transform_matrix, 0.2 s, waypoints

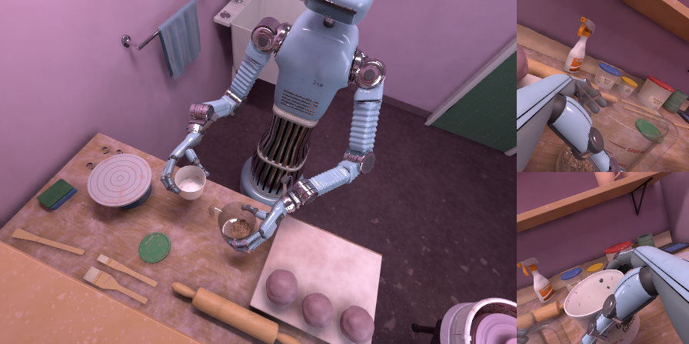R 587 -214 159, 43 76 -49, 89 -43 13, 92, tips 16 35 129, 25 144 128, 6 143 128, -12 140 123, -28 142 106. L 636 -18 91, 8 -90 -43, -100 -8 0, 105, tips 16 -30 127, 25 -153 127, 7 -151 127, -11 -148 122, -28 -148 106. Camera 848 42 850, -49 -9 -87, -38 92 12
right matrix: 0.109 0.894 0.434 0.587 0.495 -0.427 0.756 -0.214 0.862 0.132 -0.490 0.159; gripper: 0.092; thumb: 0.016 0.035 0.129; index: 0.025 0.144 0.128; middle: 0.006 0.143 0.128; ring: -0.012 0.140 0.123; little: -0.028 0.142 0.106
left matrix: 0.034 -0.997 0.077 0.636 -0.426 -0.084 -0.901 -0.018 0.904 -0.002 -0.427 0.091; gripper: 0.105; thumb: 0.016 -0.030 0.127; index: 0.025 -0.153 0.127; middle: 0.007 -0.151 0.127; ring: -0.011 -0.148 0.122; little: -0.028 -0.148 0.106

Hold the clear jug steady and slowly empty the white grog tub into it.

right matrix: 0.152 0.877 0.455 0.559 0.372 -0.478 0.796 -0.225 0.916 0.048 -0.399 0.129; gripper: 0.076; thumb: 0.016 0.041 0.130; index: 0.025 0.137 0.129; middle: 0.006 0.140 0.129; ring: -0.011 0.139 0.123
left matrix: 0.038 -0.996 0.080 0.636 -0.434 -0.088 -0.896 -0.017 0.900 -0.001 -0.436 0.092; gripper: 0.090; thumb: 0.017 -0.039 0.128; index: 0.024 -0.147 0.128; middle: 0.006 -0.147 0.128; ring: -0.011 -0.147 0.122; little: -0.027 -0.149 0.106
